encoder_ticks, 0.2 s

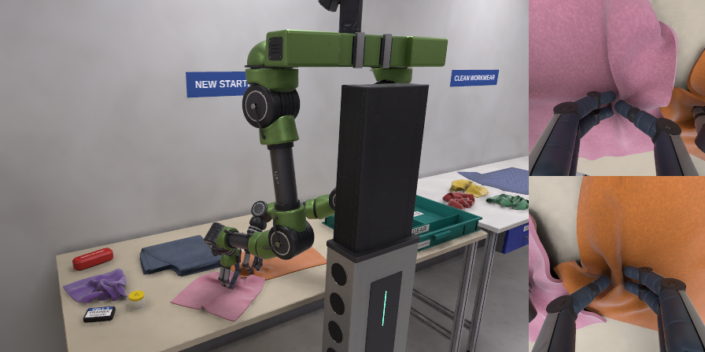R joints -36 12 66 41 -73 91, 407 104 18, 0 -1 -100, 42 -91 1, 18, tips 0 -18 144, 12 18 146, -12 17 145. L joints 16 -18 97 41 -76 90, 350 227 17, 0 0 -100, 42 -91 0, 0, tips 0 6 139, 12 -10 144, -12 -10 144. Torso joints 788. Base. Camera -817 774 815, 83 -49 -28, -51 -86 0
1635,2182,2800,2512,1212,3081,18,0,-18,144,12,18,146,-12,17,145,2231,1843,3155,2511,1183,3067,0,0,6,139,12,-10,144,-12,-10,144,788,0,0,2048

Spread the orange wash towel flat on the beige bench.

1629,2187,2791,2513,1219,3084,9,0,-11,142,12,12,145,-12,12,144,2219,1844,3153,2511,1191,3076,0,0,8,142,12,-9,144,-12,-10,145,788,0,0,2048
